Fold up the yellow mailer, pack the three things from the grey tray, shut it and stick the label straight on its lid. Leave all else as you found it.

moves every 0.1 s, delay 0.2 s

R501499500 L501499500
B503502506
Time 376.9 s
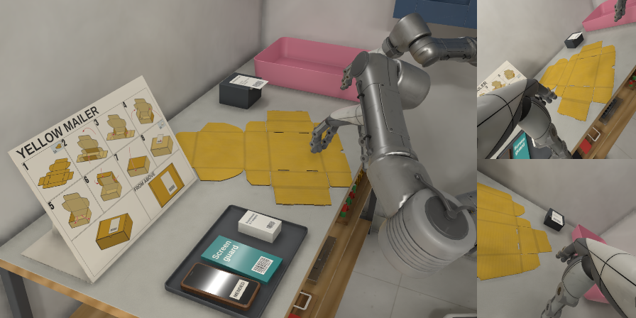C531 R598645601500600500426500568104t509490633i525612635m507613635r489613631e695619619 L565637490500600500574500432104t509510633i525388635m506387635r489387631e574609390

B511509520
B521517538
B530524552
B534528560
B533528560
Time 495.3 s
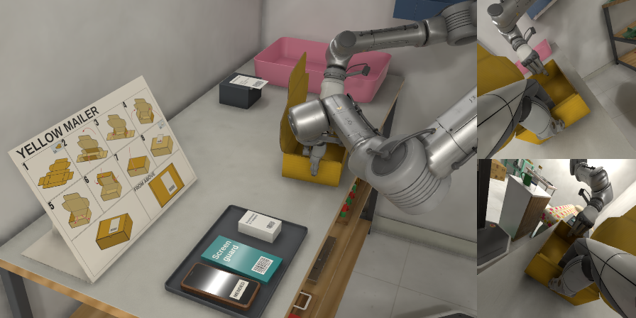C531 R574668579498600494471493405000t517539635i518559635m507550567r489547560e661593600 L556668526502600507471507405000t517461634i518441634m507451567r489454561e574603419

Rt501515495 Lt496488496
Rt501507498i501494498 Lt498494498i501506498
Rt500499500i500501500m500500501 Lt500501500i500499500m500500501
Rm500501500 Lm500500501
Rm500500499 Lm500500501
R501499500t500499500i500500499 Lt500501500i500499500m500501500
Rt500498500i500501500m500499501 Lt500502500m500501500
Rt499495500i499505500m500500502r500499502 Lt499505500i499494500m500501501r500501501
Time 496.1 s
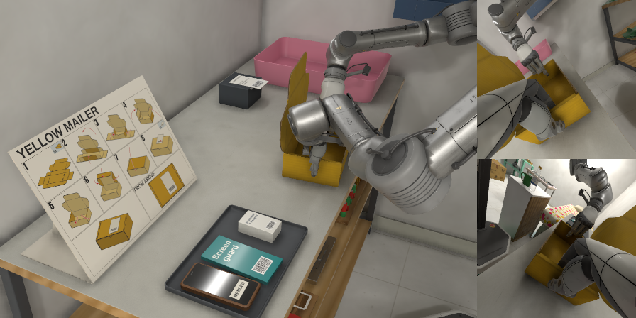C531 R574668580498600493471493405002t516537635i517562635m507550567r489547560e661592600 L556668526502600507471507405002t516463634i518439635m507451567r489454561e574603419

Rt499493500i499509500m500499504r500498505 Lt499505500i499492500m500502505r500502505
Rt499495500i499508500m500498508r500499506 Lm499501510r500503507
Ri500504500m500496507r500499506 Lm499501509r500502507
Rm499499507r500499505 Lt500501500m499500509r500500505
Ri500499500m499500507r500498504 Lm499497511r500500503
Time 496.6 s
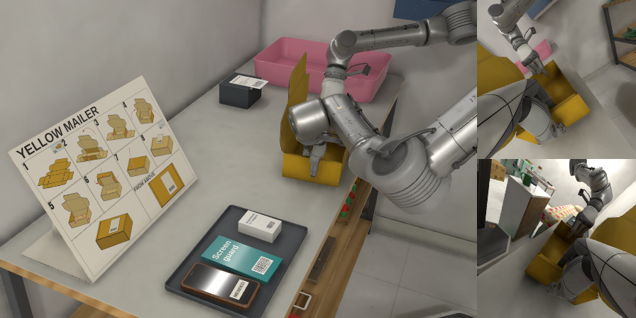C531 R574667580498600493470493405012t515530635i516571635m507548573r489545566e661592600 L556668526502600507471507405010t515468634i517430635m507454571r489457567e574603418

Rm499502506 L501504500499500499500i500500501m500497512r500500502
Rm500501506 Lm500497513
R500502499m500501506r500500501
Rm500501506 Lm499497512
Ri499500500m500502506 Lm499496512
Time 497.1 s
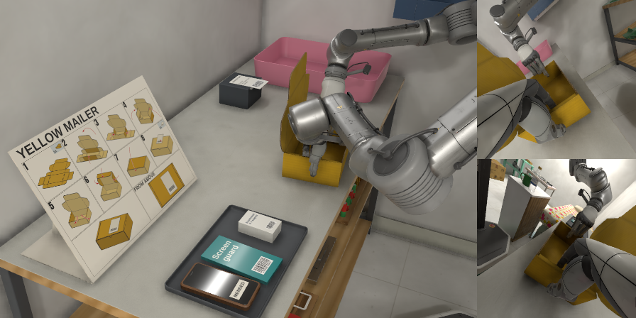C531 R574667580498600493470493405012t515530635i517571635m507546578r489543571e661592600 L556667526502600508471508405011t515469634i517429636m507454577r489457571e574603418

R500495499t499497499i499504500m500503506 L502499501t499504500i499497499m499496512
R500484499t499493499i500507500m500503506 L502488501t499508500i500493499m499495512
R500474499t498490499i500509500 L502476501t498510500i499490500
R501467499t498489500i500510500m500500499e504486513 L501464500t498511500i500489500m500498504
R506469501500505500500i500508500 L504462489m501501496
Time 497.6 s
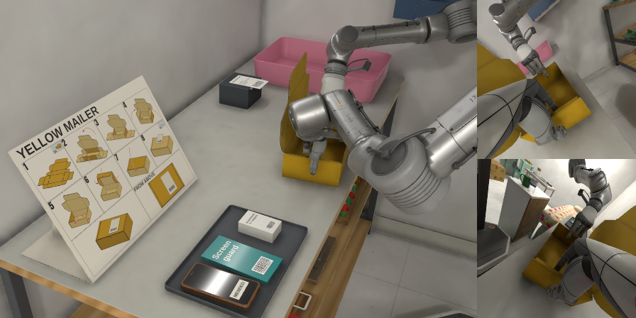C531 R573661580498600493470493405023t514524634i516578635m507548584r489543571e663591603 L556662526502600507471507405024t514476634i517422635m506450589r489457571e573601417

R511475504500512501500m500499498 L507467474500501500500m501502493
R515484506499516501500m500499497 L503477461m500502494
R515491506499518501500 L494486455499502500500t500501500m500502494
R513497507499518501500 L484496455499503500500
R512501506499518501500 L475501457499503500500
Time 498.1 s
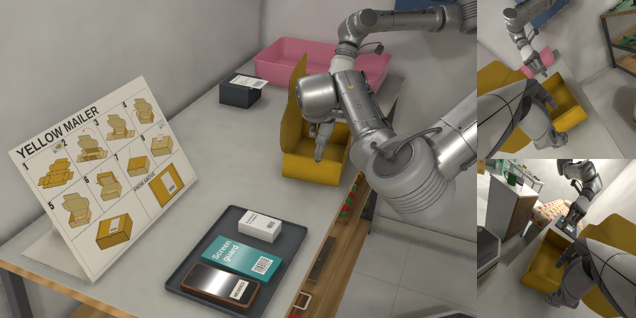C531 R579650582496600494451492413034t513516634i516586635m507547581r489543571e676588609 L557648512501600506470507405034t513484634i517415635m507452583r489457571e571595402

R512503506499518501500 L471505458499503499500
R513503506500518501500 L470506458499503499500
R513502506500518501500 L470506458498503500500
R513502506500518501500 L469505458498503501500
R513503505499518501500 L469505459499504501500
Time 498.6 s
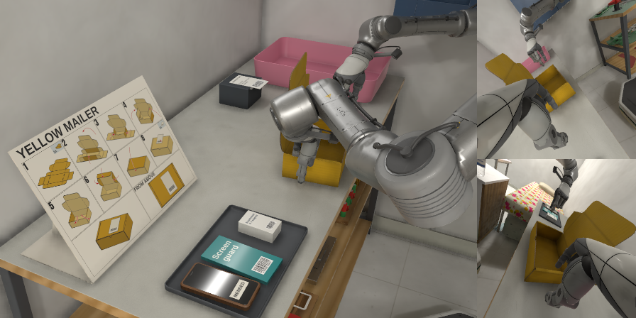C531 R585651587492600495424491436034t513516634i516586635m507547580r489543571e692591609 L541650488502600505464505407034t513484634i517415635m507453580r489457571e568585388

R512503505499518501500 L469505459499503500500
R512503505500518502500 L470505459499503500500
R512503505500518502500 L470505460499503500500
R513502506500518501500 L470505459498503501500
R512502506500517501500 L470505459498503501500
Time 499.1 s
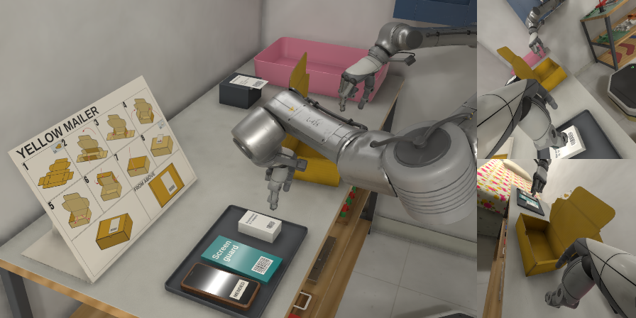C531 R591653590489599496407488464034t513516634i516586635m507547580r489543571e705597602 L525653466502600504459504409034t513484634i517415635m507453580r489457571e568578382

R512503506500517501500 L470506459498503501500
R512503505500518501500 L470506460498503500500
R512503506500518501500 L478504470499502500500
R512503505500517501500 L490501486
R509502504500513501500 L499499497
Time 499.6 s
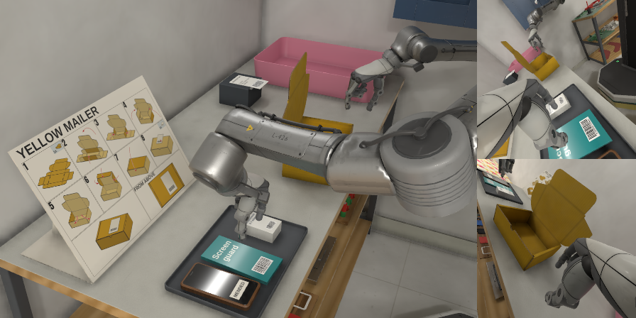C531 R597654593486599499401486495034t513516634i516586635m507547580r489543571e715607589 L511656447502600502455503411034t513484634i517415635m507453580r489457571e565576384

R506501502500507500500
hold
hold
hold
hold
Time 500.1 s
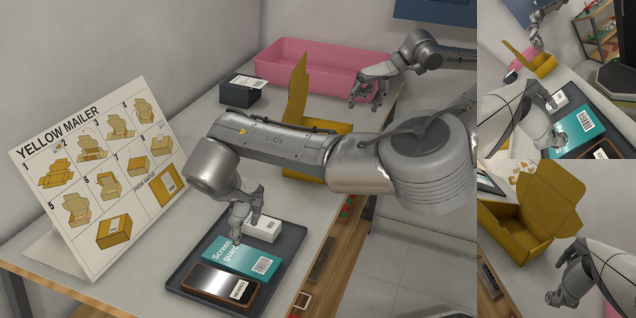C531 R598655594486599500401486505034t513516634i516586635m507547580r489543571e717611583 L511656447501600502454502411034t513484634i517415635m507453580r489457571e565576384

hold
R502499501
hold
hold
R501500500
Lt500501501i500498501m500500502
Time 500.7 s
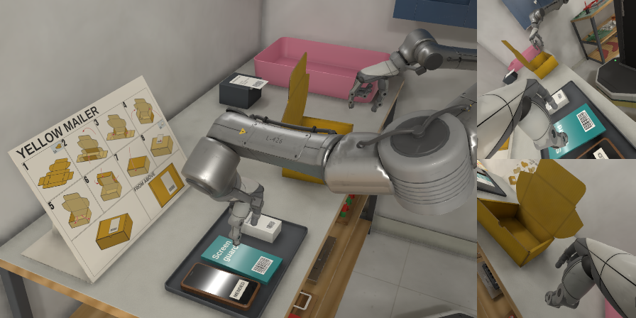C531 R598655594486599500401486504034t513516634i516586635m507547580r489543571e717611583 L511656447501600502455502411034t513484634i517415635m507453580r489457571e565576384

Lt499507501i502491502m499499514r500501506
Lt497516501i505485502m498484538r499500527
Lt497521499i506479499m499451549r498472553
Lt497518498i506486499m501440537r499435551
Li504490498m502454514r500438528
Lm501479501r501460504
Lm500493499r501485498
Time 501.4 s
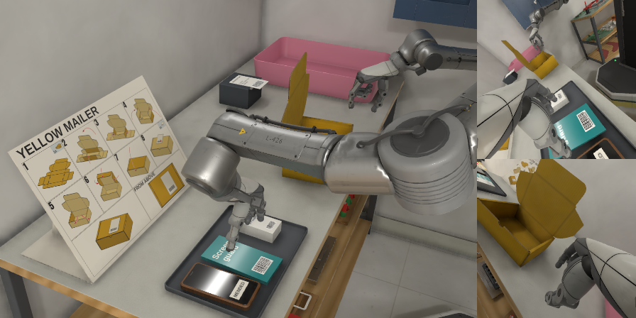C531 R598655594486599500401486504034t513516634i516586635m507547580r489543571e717611583 L511656447501600502455502411101t509509633i524390636m506395636r488402633e565576384

hold
Rt501504500i500505500m500500502
Rt504526500i502526497m499501519r500499509 Lr500499500
Rt510556491i506544489m497536551r498512539
Rt514573475i508552477m497594543r494559557
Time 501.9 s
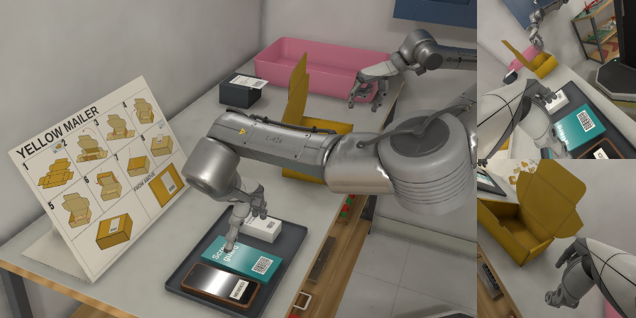C531 R598655594486599500401486504031t514524635i517595635m507546587r489543574e717611583 L511656447501600502455502411104t509510633i525388635m506388635r489387631e565576384

Rt513560468i509537479m499611505r492606526
Rt507532478i507520485m501578476r494592495
Ri504509491r498548479
Rt501505495i502506493m501508492
Rt501504495m500502498r500507492
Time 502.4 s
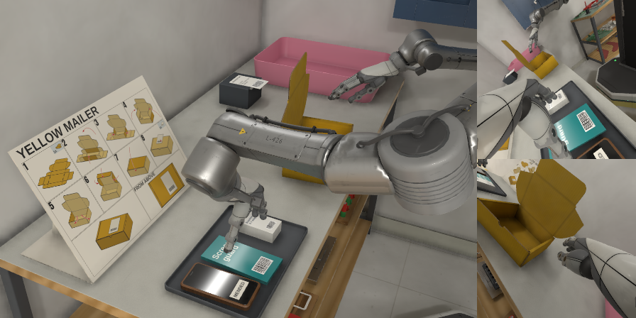C531 R598655594486599500401486504040t529600606i528650610m504662614r481646615e717611583 L511656447501600502455502411104t509510633i525388635m506388635r489387631e565576384

R502499502 L502498503 B500501501
R505499505500501500500 L502499508500501500500 B499503503
R509500509500502500500 L502499514500502500500 B499506506
R512500512500502500500r500501500 L502499519500502500500 B498508509
R514499516501502500500 L502499524500502501500 B497510512
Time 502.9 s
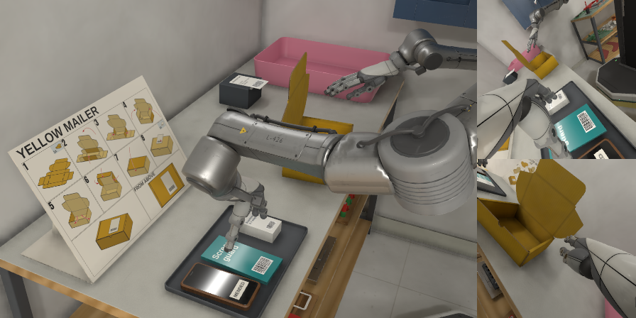C531 R599655595486599500401486505040t530604601i529655605m505666610r481656605e717610583 L511656448501600501454502411104t509510633i525388635m506388635r489387631e565576383

R516499520501503500500 L503499528500503501500 B497512514
R519499522500503500500 L504499532500503500500 B497514515
R520499523500503500500 L503499534500503500500 B496515516
R519499524500503500500 L503500534500504500500 B496515516
R519499522500504500500 L503498533 B496515516
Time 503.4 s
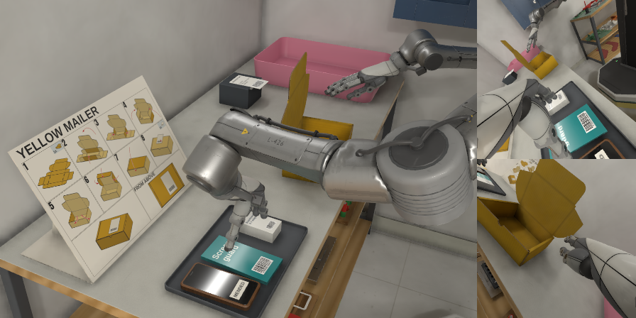C531 R599655595486599501401486505040t530604601i529655605m505666610r481657605e718605581 L511656448501600501454501411104t509510633i525388635m506388635r489387631e564579381

R518499521500503500500 L503498531500503500500 B497514515
R516499518500503500500 L503499528500503500500 B497512514
R514500516 L503499523 B497510511
R510500512500502500500 L502499518501501501500 B498508509
R508499508 L503498511501501501500e495498508 B499505506
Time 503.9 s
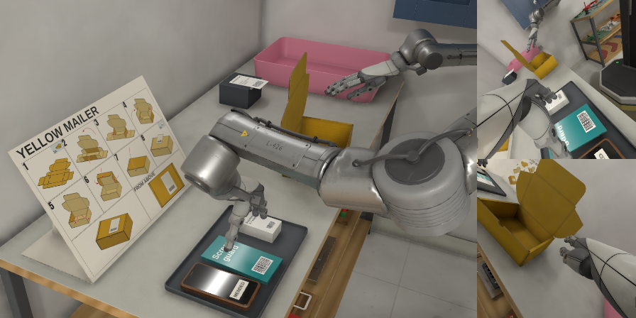C531 R599655594486599501401486505040t530604601i529655605m505666610r481657605e717600579 L511656447502600501454501411104t509510633i525388635m506388635r489387631e563581378

R504499504 L501499505500501500500e496497506
hold
hold
hold
hold
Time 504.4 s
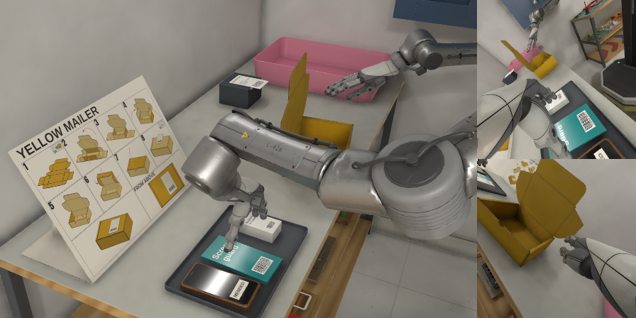C531 R599655595486599501401486505040t530604601i529655605m505666610r481657605e716599579 L511656448501600501454502411104t509510633i525388635m506388635r489387631e563581378

L501499498
hold
hold
hold
hold
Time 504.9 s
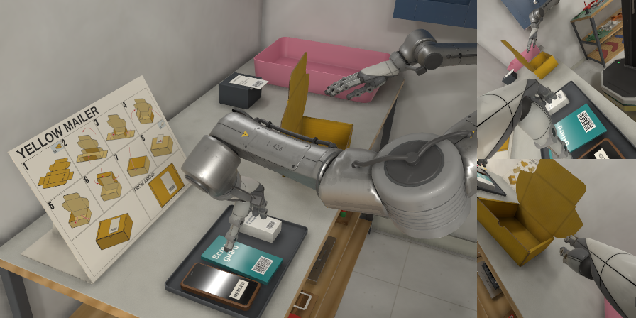C531 R599655595486599501401486505040t530604601i529655605m505666610r481657605e717599579 L511656448501600501454502411104t509510633i525388635m506388635r489387631e563581378

R501498499e499503502 L501498499e499502501
Re499506504 Le498505498
Re500509506 Le498508497
Re500511507 Le497510496
Re500512507 Le497511496
Re500512507 Le497511496
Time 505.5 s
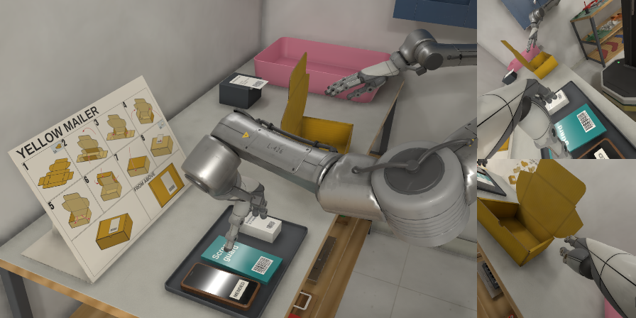C531 R599655594486599501401486505040t530604601i529655605m505666610r481657605e717602581 L511656448501600501454501411104t509510633i525388635m506388635r489387631e562584375

Re499511507 Le497510497
Re499510506 Le497510498
R501500500e498507505 L501500500e498508499
Re498504503 Le498505501
hold
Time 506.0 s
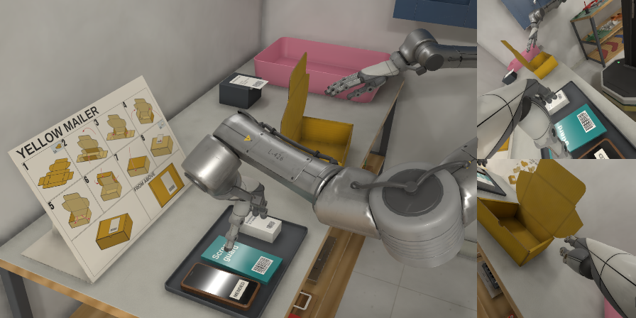C531 R599655595486599501401486505040t530604601i529655605m505666610r481657605e718608583 L511656448501600501454501411104t509510633i525388635m506388635r489387631e562589372

hold
L501518501500501500500t500497500i500501500m500502500r500501500
L501536502t501494500i500504500m500505500r500505500
L501538502500501501500t501491500i500507500m500508500r500508500
L501527500r500510500
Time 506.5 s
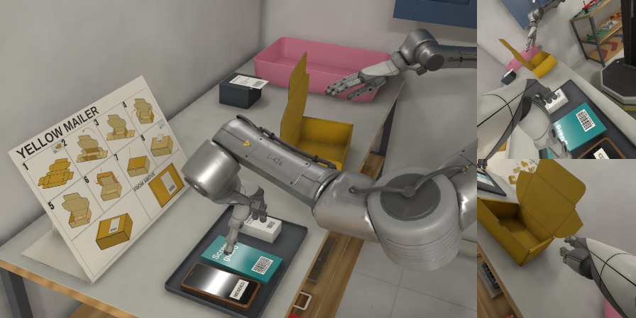C531 R599655595486599501401486505040t530604601i529655605m505666610r481657605e718608584 L511665448502600501453502412097t510505633i525392635m506391635r489390631e562592376

L502514499t501494500i500506500m500506500r500505500
Li500502500m500501500r500505500
Lt500491501i500505501m500503500
Lt500500501i500503500m500503500
Li500502500
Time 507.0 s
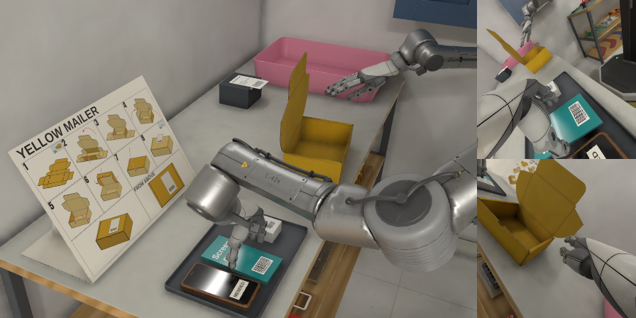C531 R599655595486599501401486505040t530604601i529655605m505666610r481657605e718608584 L511671448500600501453501412082t511496634i525398635m506398635r489399631e563596378

L500500500
L500503500
L501505499
L501506499
L501504500
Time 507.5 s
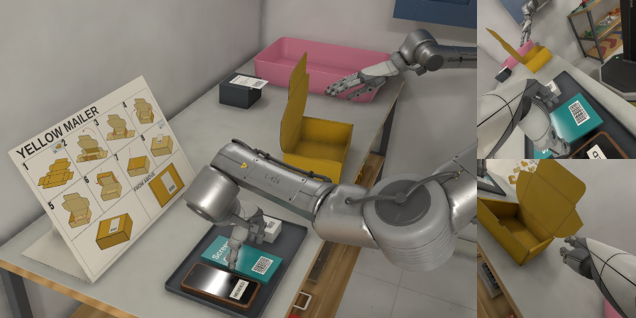C531 R599655595486599501401486505040t530604601i529655605m505666610r481657605e718608584 L511672449500600501453501412081t511498634i525401635m506400635r489400631e563596379

L502502502t500500499
L504500504
L505500505
L504499505
L503498503
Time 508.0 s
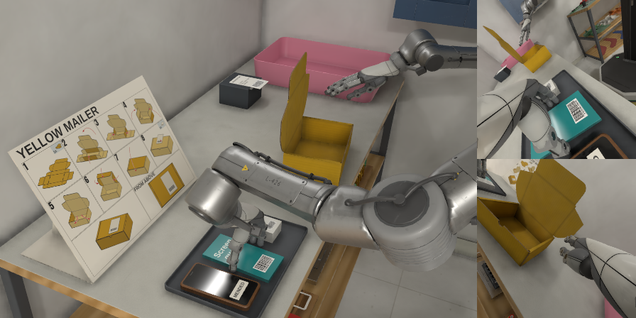C531 R599655595486599501401486505040t530604601i529655605m505666610r481657605e718608584 L512674450500600501453501412081t511498633i525400635m506400635r489400631e563597380

L501496501
L500494498
L499491497
hold
hold
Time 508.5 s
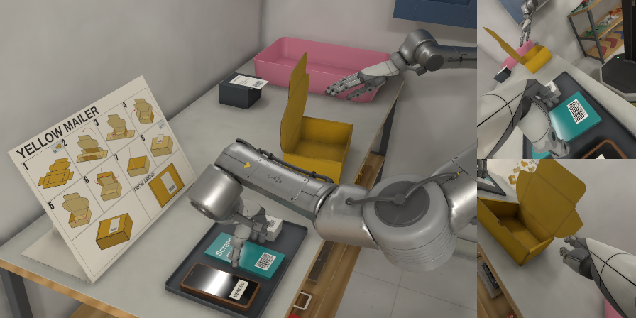C531 R599655595486599501401486505040t530604601i529655605m505666610r481657605e718608584 L512672451500600501453501412081t511498633i525400635m506401635r489400631e563596379

hold
L501499500501499500500t500501500i500499500m500499500r500499500
L501499500501497500500t499503500i500496500m500496500r500496500
L501499499
L501500499i500498500
L501504499
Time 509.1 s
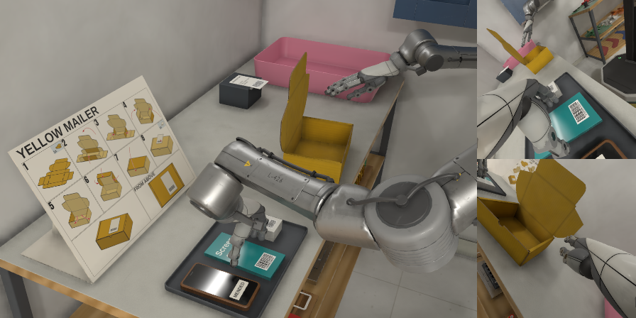C531 R599655595486599501401486505040t530604601i529655605m505666610r481657605e718608584 L512671451500600502455502411087t510501633i525397636m506397635r489397631e564597378

L501508499
L501508500
L501506500
L501504499
L501501499
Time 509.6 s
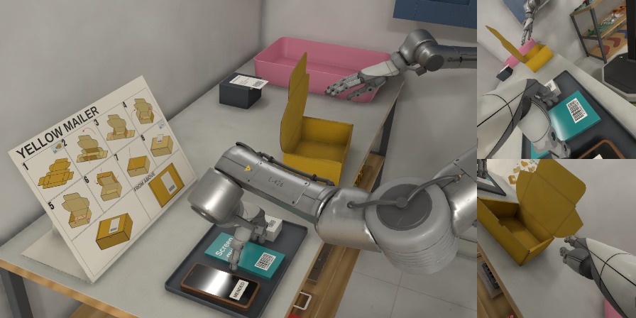C531 R599655595486599501401486505040t530604601i529655605m505666610r481657605e718608584 L512674451500600502455502411088t510501633i525397636m506397635r489396631e564598380

hold
R500499499
Lt501497501i500501500m500502501r500502500
Lt501493500i500505500m500506500r500505500
Lt501494500m500505500
Lt501495500i500504500m500505500r500505500
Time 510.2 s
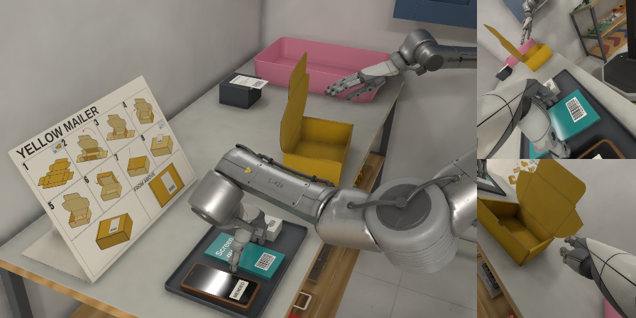C531 R599655595486599501401486505040t530604601i529655605m505666610r481657605e718608584 L512674451500600502455502411085t510500634i525399636m506398635r489398631e564598380

Lt501494500i500505500m500505500r500505500
Lt501493500r500505500
Li500505500m500505500r500505500
L501500499500500499500t500495501i500501500m500501500r500504500
Lt501490501i500504500m500502500r500501500
Lt501484500i500507500m500503500r500501500
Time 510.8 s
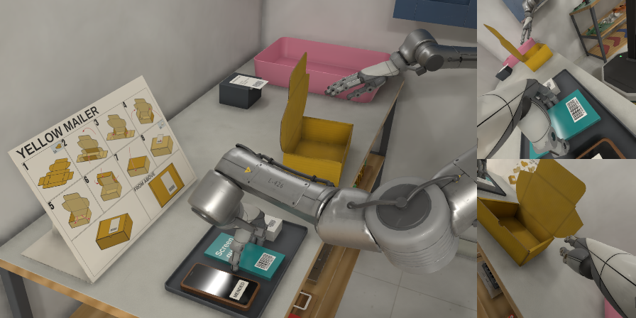C531 R599655595486599501401486505040t530604601i529655605m505666610r481657605e718608584 L512674451500600502455501411075t511496633i525405635m506404635r489406631e564598380

Lt501482500i499508500m500504500r500502500
L501499500t501483500m500505500
L501496500t501483500i499508500
L501491500t501483499
L502485500t500484499i500509500
L504473503500496500500t500484499r500502500e498489486
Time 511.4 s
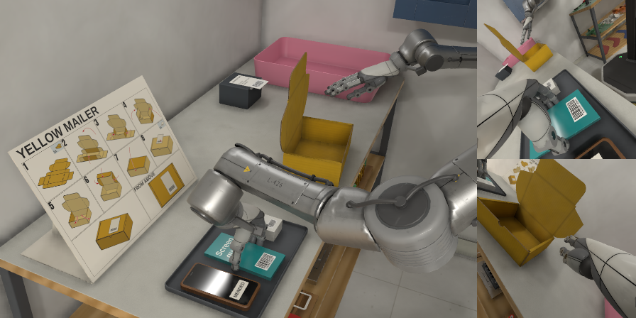C531 R599655595486599501401486505040t530604601i529655605m505666610r481657605e718608584 L512674451501600501455502411073t511494634i525405635m506405635r489406631e564597380

L508464508500491500500t500484499m500506499
L516469517500486500500t500484499
L525480526501483500500t500484499r500502500
L530488532501481500500t500484499
L531490534501481500500t500484499
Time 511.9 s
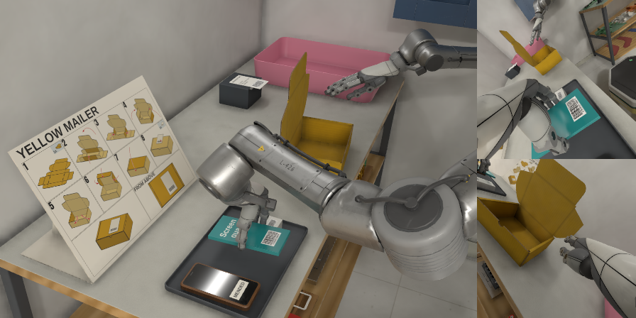C531 R599655595486599501401486505040t530604601i529655605m505666610r481657605e718608584 L518660458500600501472501404072t511493634i525405635m506405635r489407631e566594371

L531492535501480500500t500484499
L531492534501480500500t500484499
L531492534501480500500t500484499
L532493534500481500500t500484500
L532492535500481500500t500484500
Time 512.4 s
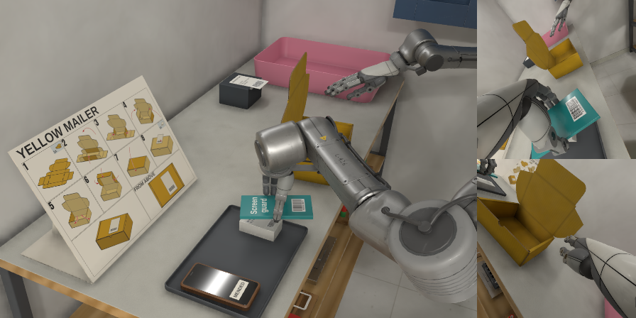C531 R599655595486599501401486505040t530604601i529655605m505666610r481657605e718608584 L533655476500600501508502400072t511493634i525405635m506405635r489408631e572604372

L531491535500480500500t500484499
L531492534500480500500t500484499
L530492534501481500500t500484499
L528494535500481500500t500484499
L525495537500480501500t500484499
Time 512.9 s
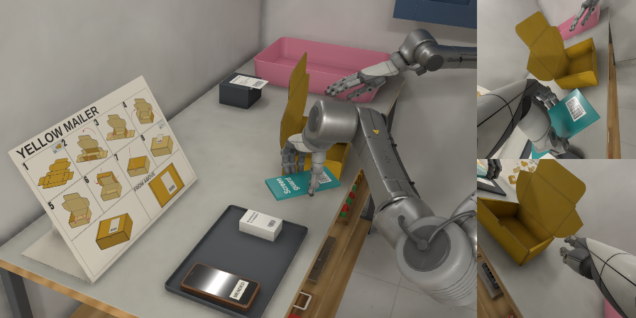C531 R599655595486599501401486505040t530604601i529655605m505666610r481657605e718608584 L547652493500600501539501408072t511493634i525405635m506405635r489408631e582620389

L520497540500480501500t500484499
L515499542500481501500t500484499
L511500544499481500500t500484499e504499553
L509501545499481500500t499484499e490487550
L509501545500481501500t499484500e495487552
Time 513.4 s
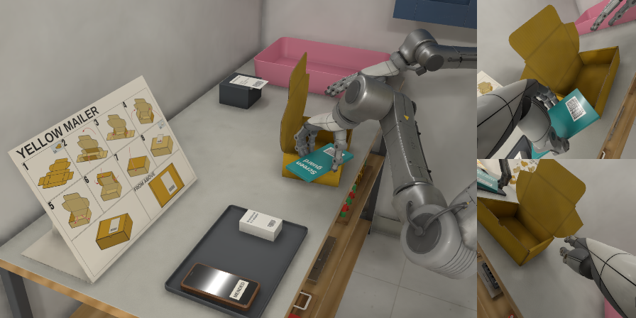C531 R599655595486599501401486505040t530604601i529655605m505666610r481657605e718608584 L558650514499600501569501427072t511493633i525405635m506405635r489408631e591628416

L509501545501481501500t499484500e509491556
L509501546500481500500t499484499e515489558
L509502547500483500500t499484499e505479557
L507504549500485500500t499484499e494469554
L504506546501487501500t499484499e491463550
